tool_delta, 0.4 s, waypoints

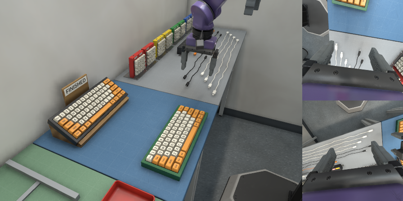R 378 174 871, 0 100 0, -54 0 -84, 94. L 172 358 740, 0 100 7, -90 -3 44, 94. Camera 1320, 0 56 83, 100 0 0

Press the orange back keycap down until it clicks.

R500501500500500500500 L453488482502496500500
